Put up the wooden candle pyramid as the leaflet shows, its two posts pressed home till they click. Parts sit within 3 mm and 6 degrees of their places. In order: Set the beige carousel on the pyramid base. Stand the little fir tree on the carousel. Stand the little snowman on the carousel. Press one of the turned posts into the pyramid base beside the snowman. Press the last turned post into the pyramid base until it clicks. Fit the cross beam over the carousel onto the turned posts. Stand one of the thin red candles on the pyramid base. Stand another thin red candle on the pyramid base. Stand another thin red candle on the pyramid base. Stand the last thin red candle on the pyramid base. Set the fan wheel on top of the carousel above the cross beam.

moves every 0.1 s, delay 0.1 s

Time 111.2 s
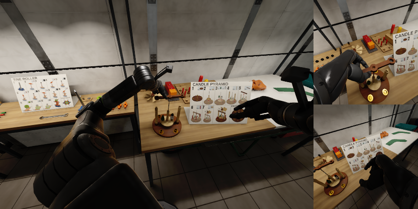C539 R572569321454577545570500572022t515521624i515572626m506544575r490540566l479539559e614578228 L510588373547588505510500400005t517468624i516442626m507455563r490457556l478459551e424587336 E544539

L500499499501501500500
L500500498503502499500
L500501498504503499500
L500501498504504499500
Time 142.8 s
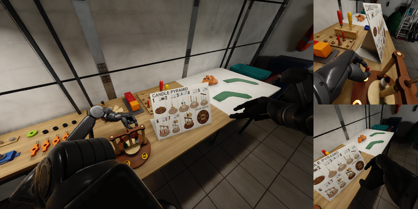C539 R572569321454577545570500572022t515521624i515572626m506544575r490540566l479539559e615578228 L466628349557573463446500416002t515466624i516443626m507455563r490458556l478458551e400610276 E544539

hold
L502500500
L503501500
L503502500
L502503500
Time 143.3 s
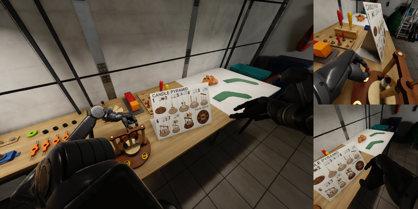C539 R572569321454577545570500572022t515521624i515572626m506544575r490540566l479539559e615578228 L467628349557573463446500416002t515466624i516443626m507455563r490458556l478458551e400610276 E544539

L501503499
L501504499
L501505499
L501505500
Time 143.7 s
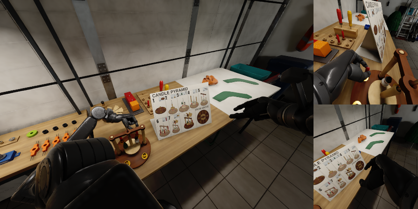C539 R572569321454577545570500572022t515521624i515572626m506544575r490540566l479539559e615578228 L467630349557573463446500416002t515466624i516443626m507455563r490458556l478458551e401610276 E544539

L501504500
L501504500
L501505500
L501505500
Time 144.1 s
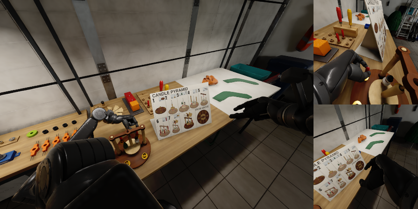C539 R572569321454577545570500572022t515521624i515572626m506544575r490540566l479539559e615578228 L467633349557573463446500416002t515466624i516443626m507455563r490458556l478458551e401611275 E544539

L501504500
hold
L501501499
hold
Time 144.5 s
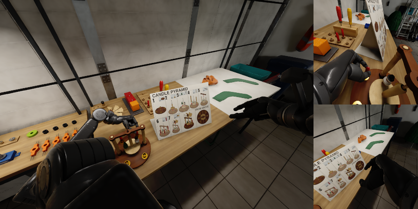C539 R572569321454577545570500572022t515521624i515572626m506544575r490540566l479539559e615578229 L467634350557573463446500416002t516466624i516443626m507455563r490458556l478458551e402612275 E544539

hold
L501499500t501486496i502514495
L501498499t501495498i501505498
L501498499t500501500i500499500
L501498500t500501500i500499500
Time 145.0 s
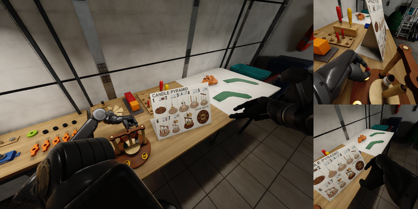C539 R572569321454577545570500572022t515521624i515572626m506544575r490540566l479539559e615578229 L467633349557573463446500416002t515467624i516443626m507455563r490458556l478458551e401611275 E544539

Lt500501500i500499500
L499496501t500502500i499498500
L496492503t500505500i499494500m500500501r500500501l500500501
L492487506t500502500i499496500m500500502r500501502
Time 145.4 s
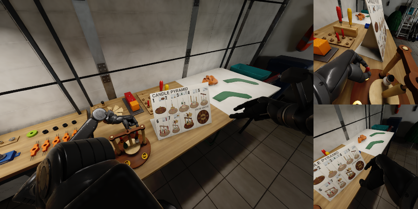C539 R572569321454577545570500572022t515521624i515572626m506544575r490540566l479539559e615578228 L466633350557573463446500416006t515469624i516441626m507455563r490458556l478458551e401611275 E544539

L489480511t500506500i500493500m500503504r500503503l500501503
L489475517500499500500t500506500i500493500m500501506r500501505
L496471525500497500500t500504500m500500504r500501504l501502505e493487525
L504469534500495500500t500502500m500500503r500500503l500501503e495485533
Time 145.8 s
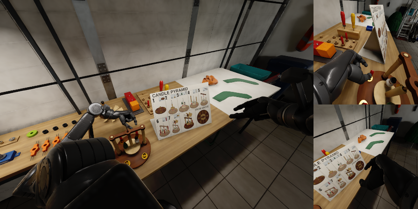C539 R572569321454577545570500572022t515521624i515572626m506544575r490540566l479539559e615578229 L462626354557573463446500416015t515475625i515433626m507457567r490460560l478459554e399608280 E544539

L510472542500494500500m500500502r500500502l500500503
L513477546500494500500m499500502r500500502l500500502
L514485549500494500500m499500502r500500502
L515492551501493500500m500500502r500500502l501500501
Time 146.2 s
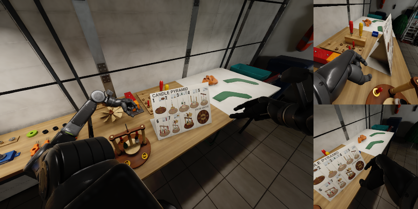C539 R572569321454577545570500572022t515521624i515572626m506544575r490540566l479539559e615578228 L465615371560573467453500412018t515477625i515430626m507457571r490460563l478460558e399602295 E544539

L515497552501493500500m500500502r500500502l501500501
L515499552501493500500m500500502
L515499552501493500500m500499502e514477539
L515500551501493500500
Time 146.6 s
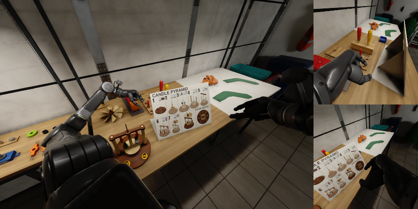C539 R572569321454577545570500572022t515521624i515572626m506544575r490540566l479539559e615578228 L471613392563573473460500408018t515477625i515430626m506457573r490460566l479460559e403595312 E544539

L513502549501493501500
L513504546500493501500
L512508544501493500500
L512514543501494500500
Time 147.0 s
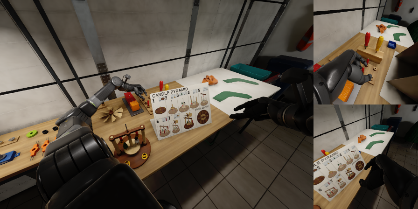C539 R572570321454577545570500572022t515521624i515572626m506544575r490540566l479539559e615579228 L476614413565573478469499405019t515477625i515430626m506456574r490460566l479460559e412587327 E544539

L515520535501494500500
L520523525501494500500
L521524513501495501500
L518519504500497501500
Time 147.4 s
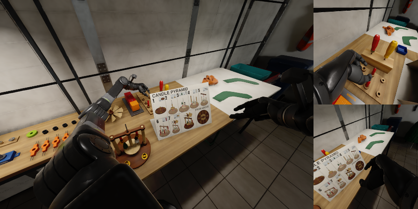C539 R572570321454577545570500572022t515521624i515572626m506544575r490540566l479539559e614579228 L481621429567573484477500403019t515477625i515430626m506456574r490460566l479460559e427590336 E544539

L512511499500498500500
hold
L502500497
hold
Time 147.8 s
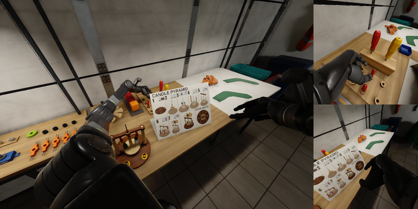C539 R572570321454577545570500572022t515521624i515572626m506544575r490540566l479539559e614579228 L486627430567573486480499402019t515477625i515430626m506456574r490460566l479460559e431593337 E544539

hold
hold
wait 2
L500498497
hold
